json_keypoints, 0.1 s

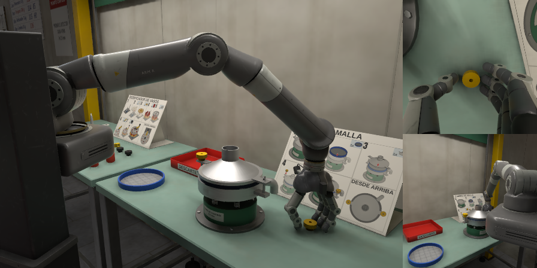R 403 -607 27, 0 0 -100, 55 -83 0, 51, tips 0 -38 175, 30 36 178, 0 36 178, -30 36 178. Base. Camera -536 -652 542, 89 38 -25, 39 -92 -2
{"arm": {"points": [402.7, -607.6, 146.5, 382.8, -577.7, 26.6, 422.3, -637.0, 26.4], "thumb": [0.0, -38.1, 175.4], "index": [30.3, 35.9, 178.1], "middle": [0.0, 36.4, 178.3], "ring": [-30.3, 35.8, 178.0]}, "base": [0.0, 0.0, 0.000]}

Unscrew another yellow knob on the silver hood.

{"arm": {"points": [402.4, -607.4, 151.4, 382.4, -577.3, 31.5, 422.1, -636.9, 31.3], "thumb": [0.0, -38.3, 175.3], "index": [30.3, 35.9, 177.8], "middle": [0.0, 36.3, 177.9], "ring": [-30.3, 36.3, 178.1]}}
